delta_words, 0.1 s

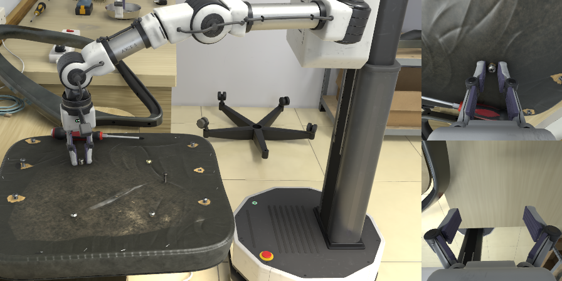R -274 528 1796, 0 100 0, -6 0 100, 96. L -272 674 1105, 0 100 1, -94 0 -34, 20. Camera 767, 3 49 87, 100 -5 0

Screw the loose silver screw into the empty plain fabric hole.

R right 0 tipaway 0 L up 1 ccw 29
